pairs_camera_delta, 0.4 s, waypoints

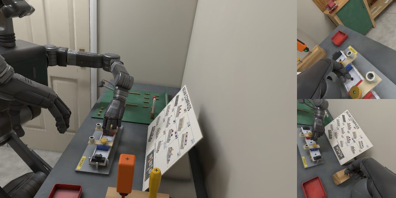R -248 65 459, -11 90 43, 84 -15 52, 64, tips 14 7 124, 21 86 126, 4 87 126, -13 87 122, -27 89 109. L -170 134 886, -12 90 43, 22 -40 89, 32, tips 8 -25 123, 24 -71 125, 6 -71 125, -10 -40 66, -21 -39 60. Base. Camera 593, 11 -90 -43

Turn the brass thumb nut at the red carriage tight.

R: position x=-1 y=-1 z=+0 rotation rx=+0.0 ry=+0.0 rz=-0.1 grip=-1 thumb thumb_x=+0 thumb_y=+0 thumb_z=+0 index index_x=+0 index_y=+0 index_z=+0 middle middle_x=+0 middle_y=+0 middle_z=+0 ring ring_x=+0 ring_y=+0 ring_z=+0 little little_x=+0 little_y=+0 little_z=+0 | L: position x=-1 y=+4 z=-9 rotation rx=-0.1 ry=+0.1 rz=+0.0 grip=-3 thumb thumb_x=+8 thumb_y=-3 thumb_z=+0 index index_x=+0 index_y=+0 index_z=+0 middle middle_x=+0 middle_y=+1 middle_z=+0 ring ring_x=+0 ring_y=+0 ring_z=-1 little little_x=-1 little_y=+0 little_z=-1 | base forward=+0 left=+0 turn_left=+0.0
